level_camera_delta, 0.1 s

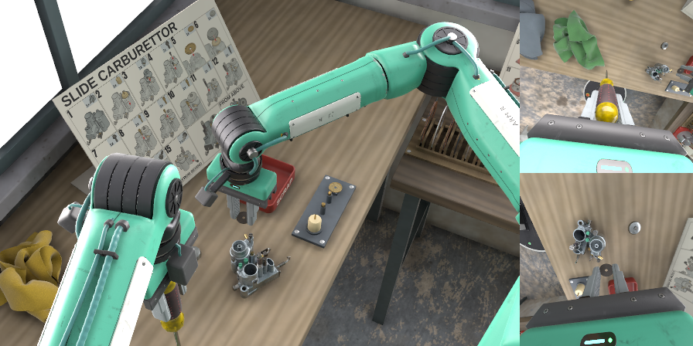R -37 942 707, 0 100 0, -90 0 44, 23. L -119 720 410, 5 100 -2, 41 0 91, 31. Base. Camera 1053, -1 76 65, 100 1 0

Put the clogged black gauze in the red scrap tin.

R508500540500500500499 L500500500500500500469 B500500500
